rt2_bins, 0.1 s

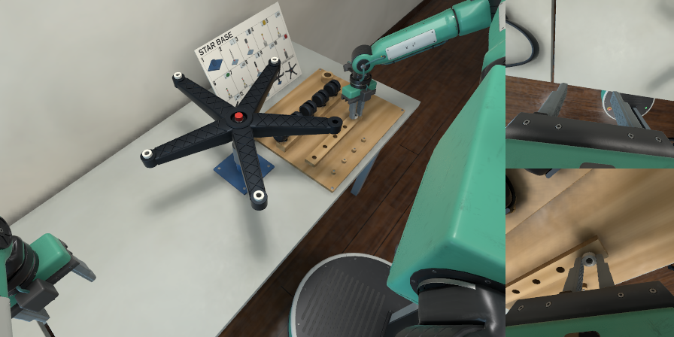R 364 -515 37, -17 10 -98, -53 -85 0, 21. L 576 419 338, 0 0 -100, -20 -98 0, 72. Base. Camera 243 350 843, 32 -47 -82, -85 -52 -3

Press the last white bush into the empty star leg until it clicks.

0 128 128 133 128 128 128 255 128 128 128 128 128 128 89 128 128 128
